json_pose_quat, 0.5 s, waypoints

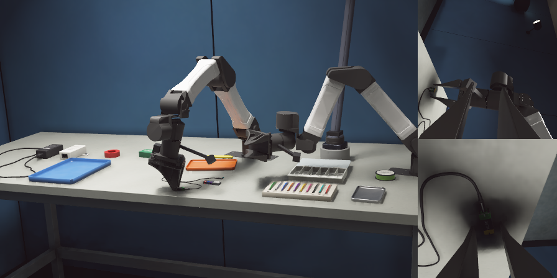R 504 -314 13, 12 -24 -96, 91 41 1, 31. L 411 -111 122, 90 -44 5, -4 3 100, 34. Camera 1815 688 527, -81 -54 -22, -54 84 -5
{"right": {"position": [0.504, -0.314, 0.013], "rotation": [0.120, 0.538, 0.831, -0.070], "gripper": 0.031}, "left": {"position": [0.411, -0.111, 0.122], "rotation": [0.617, 0.582, 0.368, 0.381], "gripper": 0.034}}

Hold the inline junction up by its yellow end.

{"right": {"position": [0.501, -0.315, 0.013], "rotation": [0.116, 0.538, 0.832, -0.075], "gripper": 0.006}, "left": {"position": [0.412, -0.113, 0.122]}}
